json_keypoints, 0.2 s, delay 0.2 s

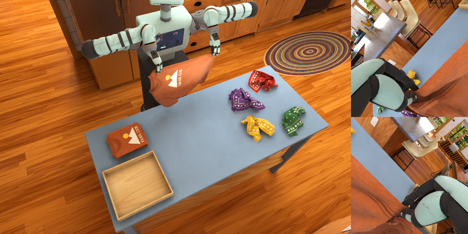R 354 -192 1213, 1 0 -100, 100 1 1, 0, tips 12 37 103, 18 46 105, 3 44 104. L 354 147 1212, 0 0 -100, -100 0 0, 0, tips 10 -38 102, 18 -46 105, 2 -47 105. Base. Camera 1202 -522 2098, -50 27 -82, 43 90 3
{"right": {"points": [353.1, -192.6, 1332.6, 343.9, -192.5, 1212.6, 363.9, -192.4, 1212.7], "thumb": [12.0, 36.7, 102.7], "index": [17.9, 46.3, 104.6], "middle": [2.9, 44.3, 104.0]}, "left": {"points": [353.7, 147.8, 1332.4, 343.8, 147.4, 1212.4, 363.8, 147.4, 1212.4], "thumb": [9.9, -38.0, 101.6], "index": [17.6, -45.9, 104.7], "middle": [2.4, -46.6, 104.5]}, "base": [0.0, 0.0, 0.000]}

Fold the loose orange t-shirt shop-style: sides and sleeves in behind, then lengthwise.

{"right": {"points": [338.8, -192.3, 1324.9, 329.1, -192.2, 1204.8, 349.1, -192.1, 1204.9], "thumb": [15.8, 58.1, 91.3], "index": [16.5, 29.9, 96.6], "middle": [3.9, 36.4, 100.1]}, "left": {"points": [340.6, 148.5, 1324.7, 330.2, 148.2, 1204.7, 350.2, 148.2, 1204.6], "thumb": [15.7, -57.3, 91.4], "index": [16.5, -29.9, 96.7], "middle": [3.8, -39.1, 100.6]}, "base": [0.0, 0.1, 0.000]}
